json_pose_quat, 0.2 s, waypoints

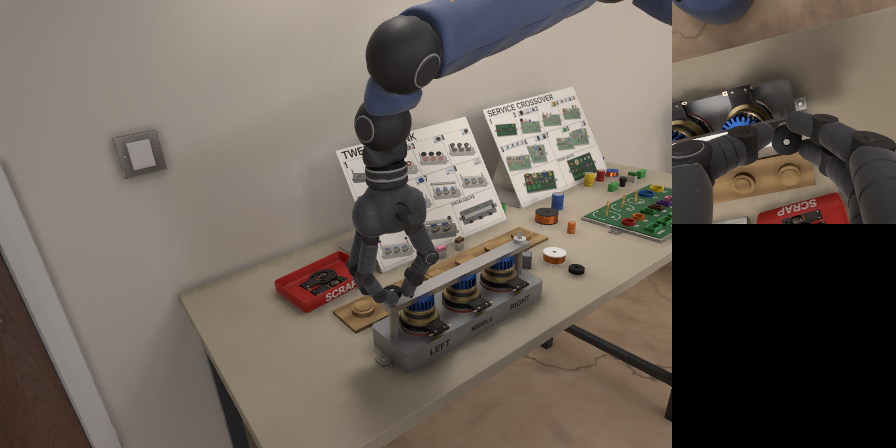R 710 154 995, -1 0 -100, 45 89 0, 17, tips 0 -21 175, 15 11 174, -15 26 178. Base. Camera 296 594 1382, 71 -58 -40, -66 -74 -11
{"arm": {"position": [0.710, 0.154, 0.995], "rotation": [0.002, -0.234, -0.972, 0.001], "gripper": 0.017, "thumb": [0.000, -0.021, 0.175], "index": [0.015, 0.011, 0.174], "middle": [-0.015, 0.026, 0.178]}, "base": [0.000, 0.000, 0.000]}

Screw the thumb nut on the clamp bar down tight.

{"arm": {"position": [0.715, 0.153, 1.008], "rotation": [0.003, -0.217, -0.976, 0.001], "gripper": 0.023, "thumb": [0.000, -0.024, 0.175], "index": [0.015, 0.015, 0.174], "middle": [-0.015, 0.028, 0.178]}}
